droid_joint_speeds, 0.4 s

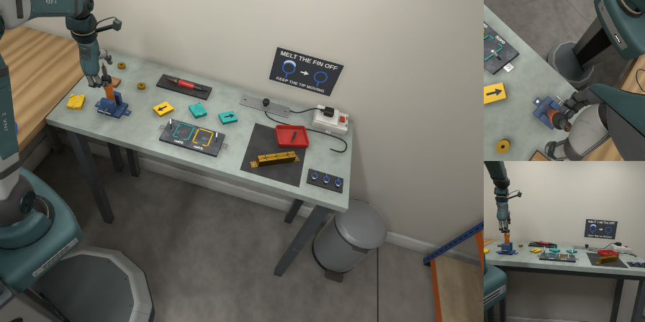R joints -30 18 100 62 -171, 503 233 158, 56 21 -80, -75 -29 -60, 53, tips 15 15 124, 24 83 125, 6 84 125. Torso joints 533. Base. Camera 23 -530 860, 55 27 -79, 59 -79 14

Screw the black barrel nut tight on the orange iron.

[-0.04, 0.08, -0.11, 0.04, 1.13, 0.55, 0.000, 0.026, 0.000, -0.002, -0.009, 0.000, -0.001, -0.004, 0.000, 0.000, 0.000, 0.000, 0.000]
